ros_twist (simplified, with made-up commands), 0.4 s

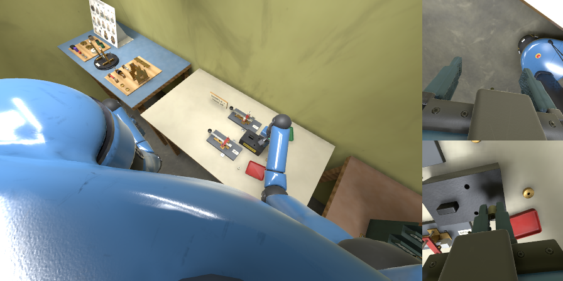R 517 -134 108, 0 1 -100, -31 -95 0, 14. L 300 597 123, 0 0 -100, 0 -100 0, 94. Base. Camera 87 24 855, 40 16 -90, 38 -93 0

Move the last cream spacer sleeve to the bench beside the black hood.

right_twist: {linear: {x: 0.022, y: -0.181, z: -0.129}, angular: {x: 0.00, y: 0.01, z: -0.59}}
right_gripper: {position: 0.000}
left_twist: {linear: {x: 0.000, y: 0.000, z: 0.000}, angular: {x: 0.00, y: 0.00, z: 0.00}}
left_gripper: {position: 0.094}
cmd_vel: {linear: {x: 0.000, y: 0.000}, angular: {z: 0.000}}
